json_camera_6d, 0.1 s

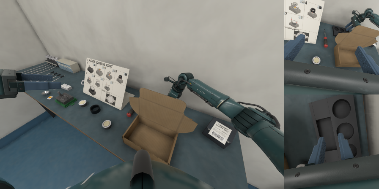R 168 40 685, -31 60 74, 47 -58 67, 28. L -303 -44 334, 63 -9 77, 75 28 -59, 110. Base. Head 0 41. Camera 1375, 0 -75 -66
{"right": {"position": [0.168, 0.040, 0.685], "rotation": [-0.829, -0.550, 0.102, 0.466, -0.579, 0.669], "gripper": 0.028}, "left": {"position": [-0.303, -0.044, 0.334], "rotation": [0.164, -0.956, -0.243, 0.755, 0.281, -0.593], "gripper": 0.110}, "base": [0.000, 0.000, 0.000], "head": [0.001, 0.721]}

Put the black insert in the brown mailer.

{"right": {"position": [0.171, 0.044, 0.696], "rotation": [-0.831, -0.547, 0.103, 0.467, -0.584, 0.665], "gripper": 0.028}, "left": {"position": [-0.303, -0.044, 0.334], "rotation": [0.164, -0.956, -0.243, 0.755, 0.281, -0.593], "gripper": 0.110}, "base": [0.000, 0.000, 0.000], "head": [0.000, 0.719]}
